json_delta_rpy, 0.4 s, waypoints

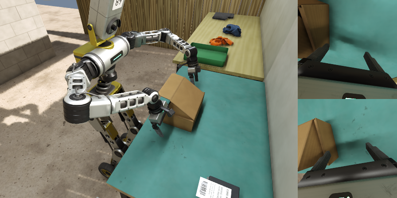R 465 -156 93, 31 20 -93, 1 -98 -21, 110. L 506 288 73, 30 -15 -94, -1 99 -17, 110. Base. Camera 640 -700 745, -33 69 -65, 90 43 -1

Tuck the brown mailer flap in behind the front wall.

{"right": {"position": {"x": -41.2, "y": 18.0, "z": 89.9}, "rotation": {"roll": -2.9, "pitch": 1.7, "yaw": 0.5}}, "left": {"position": {"x": 106.0, "y": -7.5, "z": 26.0}, "rotation": {"roll": 15.2, "pitch": 2.9, "yaw": 2.6}}, "base": {"forward": 0.1, "left": 0.0, "turn_left": 0.0}}
